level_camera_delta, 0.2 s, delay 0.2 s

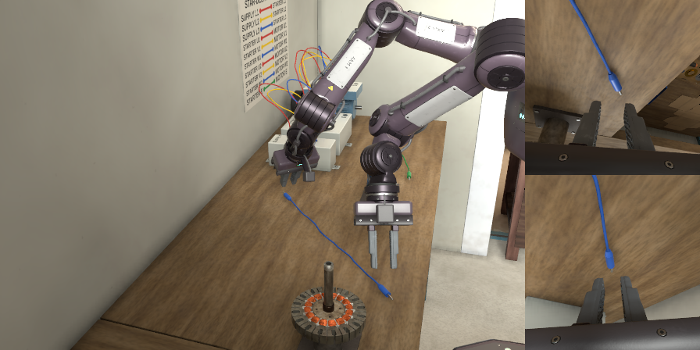R 40 602 1229, -18 85 50, -94 1 -35, 19. L 211 601 839, -4 85 -53, 100 0 -8, 27. Base. Camera 667, -2 43 90, 100 5 0

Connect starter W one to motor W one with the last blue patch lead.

R500507502 L500508498 B500500500
